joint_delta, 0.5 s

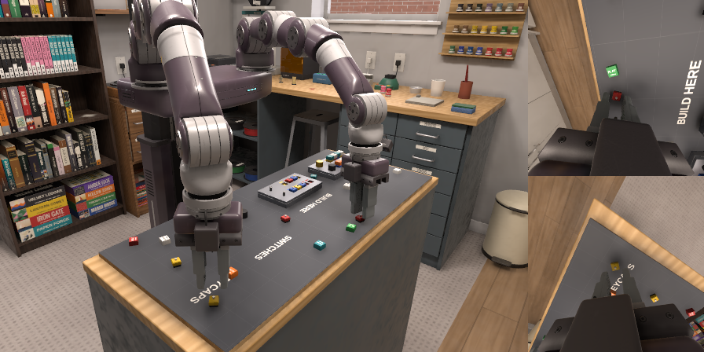R joints 28 71 7 52 0 50 19, 543 -445 903, 1 0 -100, -73 -68 0, 24. L joints -24 82 1 42 -1 49 -82, 597 -48 882, 9 -3 -99, -95 28 -10, 24. Torso joints 799. Base. Camera 917 -755 1283, -60 69 -40, 75 66 1

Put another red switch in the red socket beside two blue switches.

L500517497486500498500500 B500500500
